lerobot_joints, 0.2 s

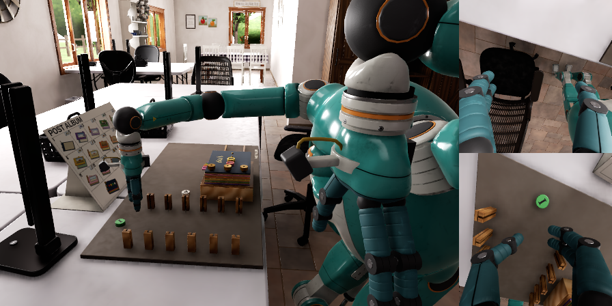R joints 102 43 -65 67 -97 92 -57, 626 -141 831, 0 -1 -100, 19 -98 1, 39, tips 0 -28 146, 12 28 147, -12 27 146. L joints 86 130 -42 120 -55 97 -66, 319 423 1053, 0 0 -100, 0 -100 0, 126, tips 0 75 145, 12 -74 147, -12 -74 147. Torso joints 391. Base. Camera 488 671 1275, -15 -92 -35, -99 15 1
{"right_j1.pos": 101.9, "right_j2.pos": 43.5, "right_j3.pos": -65.2, "right_j4.pos": 66.5, "right_j5.pos": -97.2, "right_j6.pos": 92.1, "right_j7.pos": -56.6, "right_grip.pos": 31, "right_thumb_x.pos": 0.0, "right_thumb_y.pos": -28.5, "right_thumb_z.pos": 145.7, "right_index_x.pos": 11.5, "right_index_y.pos": 28.0, "right_index_z.pos": 146.8, "right_middle_x.pos": -11.5, "right_middle_y.pos": 27.5, "right_middle_z.pos": 146.5, "left_j1.pos": 85.6, "left_j2.pos": 129.5, "left_j3.pos": -41.7, "left_j4.pos": 119.8, "left_j5.pos": -55.3, "left_j6.pos": 96.6, "left_j7.pos": -66.1, "left_grip.pos": 100, "left_thumb_x.pos": 0.0, "left_thumb_y.pos": 75.1, "left_thumb_z.pos": 145.4, "left_index_x.pos": 11.5, "left_index_y.pos": -74.0, "left_index_z.pos": 146.6, "left_middle_x.pos": -11.5, "left_middle_y.pos": -74.0, "left_middle_z.pos": 146.6, "t1.pos": 391.2, "forward.pos": 0.0, "left.pos": 0.0, "turn_left.pos": 0.0}

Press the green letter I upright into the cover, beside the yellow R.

{"right_j1.pos": 103.2, "right_j2.pos": 38.5, "right_j3.pos": -66.9, "right_j4.pos": 54.3, "right_j5.pos": -98.3, "right_j6.pos": 89.4, "right_j7.pos": -78.0, "right_grip.pos": 31, "right_thumb_x.pos": 0.0, "right_thumb_y.pos": -29.2, "right_thumb_z.pos": 145.7, "right_index_x.pos": 11.5, "right_index_y.pos": 27.7, "right_index_z.pos": 146.7, "right_middle_x.pos": -11.5, "right_middle_y.pos": 28.1, "right_middle_z.pos": 146.4, "left_j1.pos": 85.7, "left_j2.pos": 129.5, "left_j3.pos": -41.7, "left_j4.pos": 119.7, "left_j5.pos": -55.3, "left_j6.pos": 96.5, "left_j7.pos": -66.1, "left_grip.pos": 100, "left_thumb_x.pos": 0.0, "left_thumb_y.pos": 75.1, "left_thumb_z.pos": 145.4, "left_index_x.pos": 11.5, "left_index_y.pos": -74.0, "left_index_z.pos": 146.6, "left_middle_x.pos": -11.5, "left_middle_y.pos": -74.0, "left_middle_z.pos": 146.6, "t1.pos": 391.2, "forward.pos": 0.0, "left.pos": -0.1, "turn_left.pos": 0.0}
